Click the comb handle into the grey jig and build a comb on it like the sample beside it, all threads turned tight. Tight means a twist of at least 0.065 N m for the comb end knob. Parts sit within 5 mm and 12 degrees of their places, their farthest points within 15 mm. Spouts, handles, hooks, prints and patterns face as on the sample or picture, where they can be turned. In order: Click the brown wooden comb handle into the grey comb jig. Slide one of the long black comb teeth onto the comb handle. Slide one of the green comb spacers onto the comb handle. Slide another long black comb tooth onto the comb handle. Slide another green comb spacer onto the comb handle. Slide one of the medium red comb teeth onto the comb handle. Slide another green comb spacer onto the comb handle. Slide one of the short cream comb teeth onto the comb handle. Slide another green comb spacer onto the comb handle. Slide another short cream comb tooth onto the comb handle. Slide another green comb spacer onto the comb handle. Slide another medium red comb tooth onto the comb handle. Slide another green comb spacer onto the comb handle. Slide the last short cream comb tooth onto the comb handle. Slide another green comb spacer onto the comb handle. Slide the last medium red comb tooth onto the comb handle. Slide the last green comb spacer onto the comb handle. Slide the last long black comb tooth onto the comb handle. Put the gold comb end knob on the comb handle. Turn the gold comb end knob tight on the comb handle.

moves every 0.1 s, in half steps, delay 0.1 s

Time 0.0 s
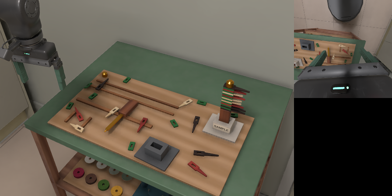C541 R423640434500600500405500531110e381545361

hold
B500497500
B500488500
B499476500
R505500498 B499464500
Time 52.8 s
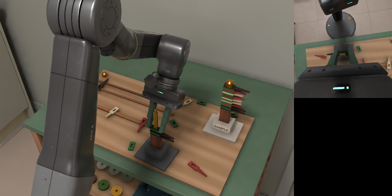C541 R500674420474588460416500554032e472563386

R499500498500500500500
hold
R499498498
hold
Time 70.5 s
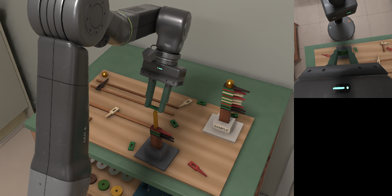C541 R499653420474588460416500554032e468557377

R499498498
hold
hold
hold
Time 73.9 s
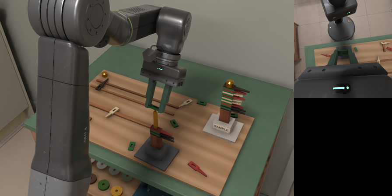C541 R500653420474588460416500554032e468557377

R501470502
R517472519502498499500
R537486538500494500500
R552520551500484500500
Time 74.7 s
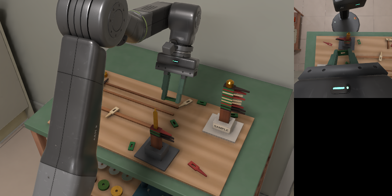C541 R513663434483588455406499534032e476570394

R520610515502464499500
R517610514502468499500
R513604509502474499500
R507584506502486499500
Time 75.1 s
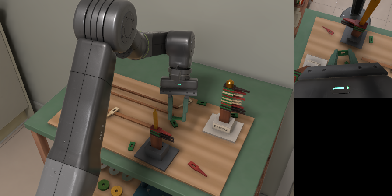C541 R518687437495588453400499509032e478581406

R501558502
R500528500502498499500
R499508498
hold
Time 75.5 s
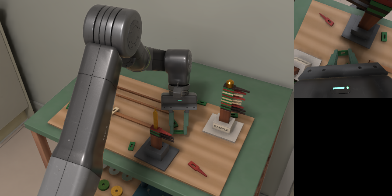C541 R518698438498588453400500504032e479585409

hold
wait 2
R498498501
hold
R497498499
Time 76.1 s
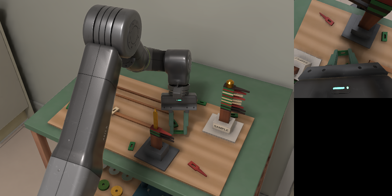C541 R518698438498588453400500504032e479585409

hold
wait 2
R499502498
R499506498
R499508498
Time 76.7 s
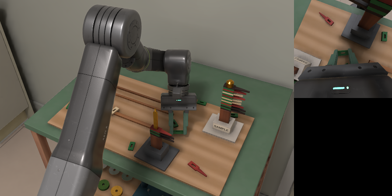C541 R518699438498588453400500504032e479586409

R499508498
R499508498
R499508498500500500515
hold
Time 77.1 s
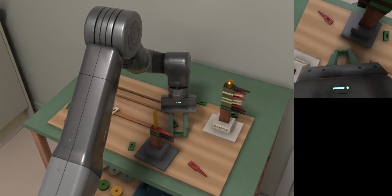C541 R518701438497588453400500504032e480587410

hold
hold
hold
hold
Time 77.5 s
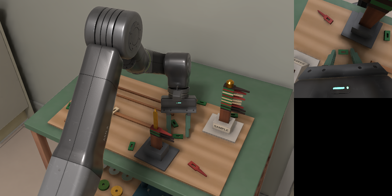C541 R518701438497588453400500504047e480587410

R499464498500504500496
R498436496500508500500
R497458493500510500500
R496498491500510500500
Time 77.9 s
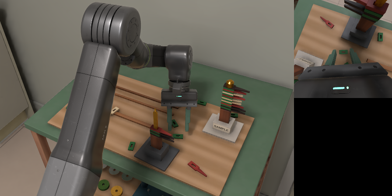C541 R518693437495588453400500509043e479583407

R497510493
hold
hold
hold
hold
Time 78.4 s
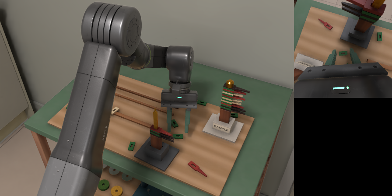C541 R518694437494588453401499512043e479583407

hold
R500514500
R500530500
R502534499
R502526499
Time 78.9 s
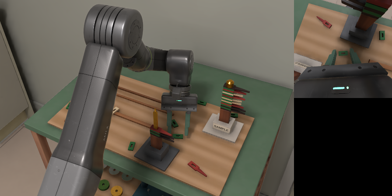C541 R518700437494588453401499512043e480586409

R499512498
hold
hold
R499500498500500500460
R499500498500500500460
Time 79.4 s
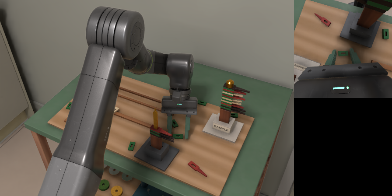C541 R518701437494588453401499512043e481587410

R499498498500500500460
R499498498500500500465
hold
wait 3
R497470497
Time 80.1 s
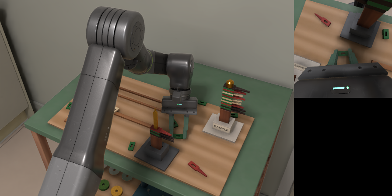C541 R518701437494588453401499512032e481587410

R492438493500504500500
R484412485500514500500
R478396479500524500500
R471388476500528500500
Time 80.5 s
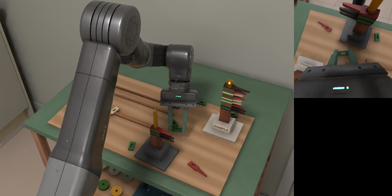C541 R516687435491588454402500519032e478576401

R470388472498530501500
R470388472498532501500
R468392473498532501500
R460406465498528501500
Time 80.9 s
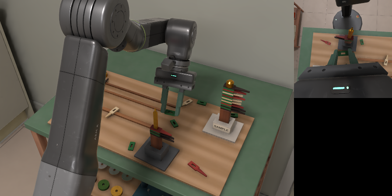C541 R509662429481588457409500541032e473564386

R458426460500522500500
R460466461500514500500
R467502466
R481512482
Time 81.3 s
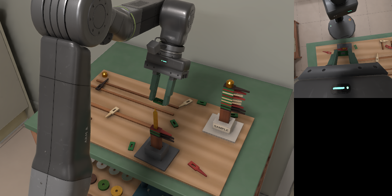C541 R501650421475588461416500554032e467557376

hold
R499500498
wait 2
R498500496
R499502498
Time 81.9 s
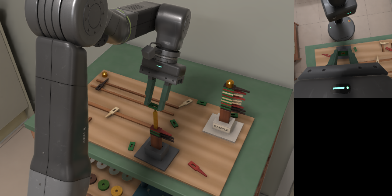C541 R499651420475588460416500554032e467557376

R499506498
R499508498
R499508498
R499508498
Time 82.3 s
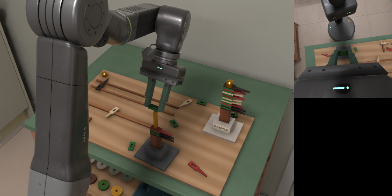C541 R499653420475588460416500554032e467557376

R499508498
R499508498
R499508498
R499508498
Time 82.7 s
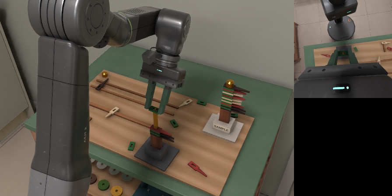C541 R499655420475588460416500554032e468558377

R499508498
R498506496
R498504496
hold
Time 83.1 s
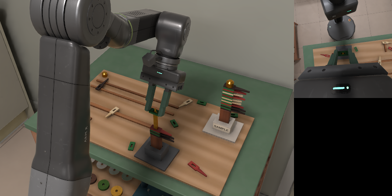C541 R499657420475588460416500554032e468558378

hold
hold
R499518498
R499540498
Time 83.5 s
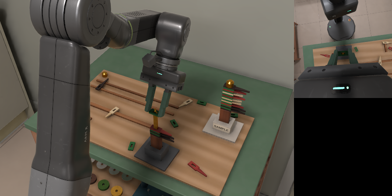C541 R499659420475588460416500554032e468558379

R497554499
R497552499
R499542498
R499528498500500500510
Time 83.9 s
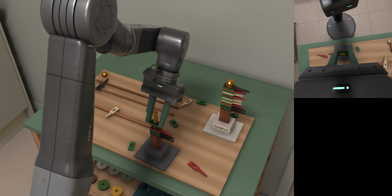C541 R499670420474588460416500554032e471562384

R499514498500500500509
hold
hold
hold
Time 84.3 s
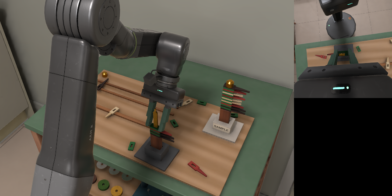C541 R499672420474588460416500554041e471562385

hold
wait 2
R507470510
R517440528502502499500
R533430553504506498500
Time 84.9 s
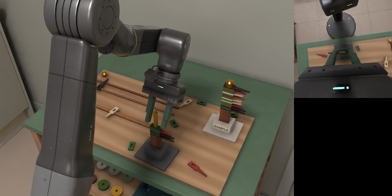C541 R501665423474588461416500554041e471562384

R543440575505510496500
R547490591508514494500
R548542597510520493486
R548568601511522491500
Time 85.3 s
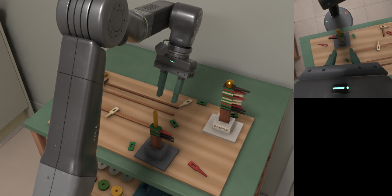C541 R511662442474591468422500563041e477569393

R546572602511522491500
R545572600513522490500
R547574599512522488500
R545578596510520489500
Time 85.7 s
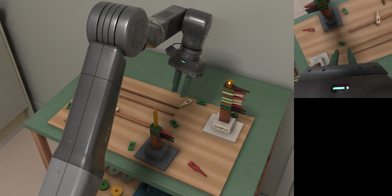C541 R522678465477595480434500575027e484586407

R541580587508518490500
R530574561506512493500
R516560535
R505534515504502498500
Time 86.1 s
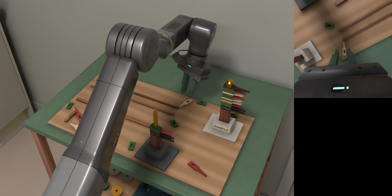C541 R529693479480597485441501581027e489603417

hold
hold
R499500498
hold
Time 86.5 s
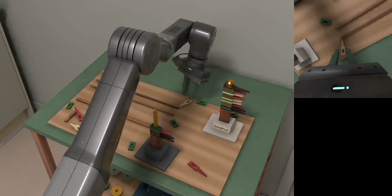C541 R529695479480597486441500581027e489604418

R499502498
hold
hold
hold
R499514498
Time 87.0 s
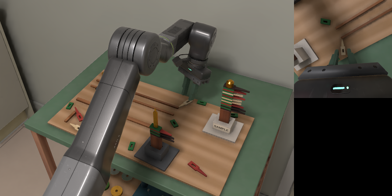C541 R529695479480597486441500581027e489604418

R499528498
R499530498
R499522498
R498512496
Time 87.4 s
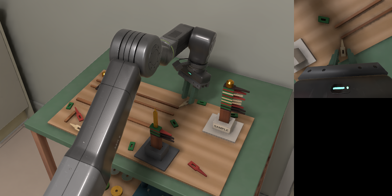C541 R529701479480597486441500581027e490607419

hold
hold
R498498501500500500473
hold
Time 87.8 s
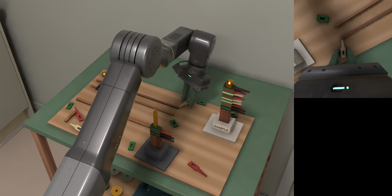C541 R529702479480597486441500581027e490607419

hold
R499498498
hold
hold
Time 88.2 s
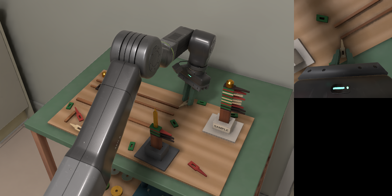C541 R529702479480597486441500581016e490607419

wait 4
R497496497
hold
hold
hold
